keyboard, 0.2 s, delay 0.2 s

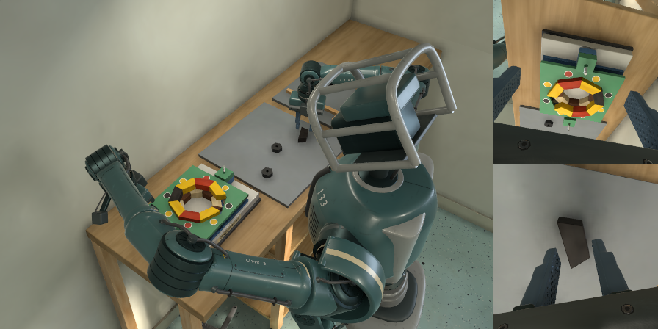R 196 1075 1282, 0 100 0, 97 0 -26, 35. L -238 883 747, 17 96 23, -80 0 60, 110. Base. Camera 1139, 0 70 71, 100 0 0

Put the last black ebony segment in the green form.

R> f5
